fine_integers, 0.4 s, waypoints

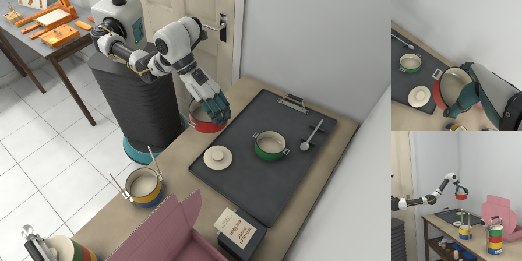R 649 -459 1127, 0 0 -100, 94 -34 0, 96, tips 15 -12 121, 22 116 117, 4 116 119, -13 113 118, -28 111 98. Base. Camera 847 -929 1649, -30 56 -77, 92 38 -9
64876,-45919,112703,-25740,-18006,70,9600,1489,-1231,12150,2156,11595,11737,402,11639,11925,-1304,11349,11808,-2835,11058,9797,0,0,0

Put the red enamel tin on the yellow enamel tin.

64831,-45859,112790,-25750,-18016,72,9600,1488,1269,12550,2018,10333,12147,383,10715,12103,-1204,10749,12008,-2833,11068,9795,-94,-242,-2109
